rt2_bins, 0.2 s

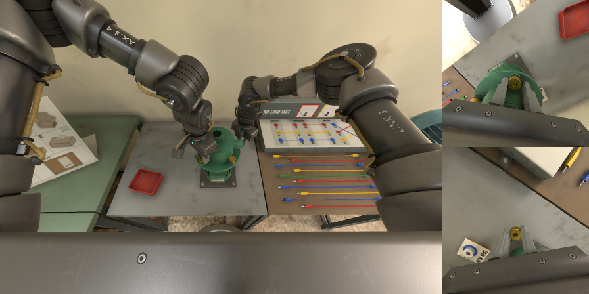R 559 -106 84, 0 0 -100, -71 -70 0, 22. L 395 64 217, 0 0 -100, 71 71 0, 30. Base. Head 0 55. Camera 123 -2 667, 57 0 -82, 0 -100 0

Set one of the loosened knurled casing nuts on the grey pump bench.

0 128 128 99 128 128 128 255 118 129 128 128 128 128 184 128 128 128 128 128
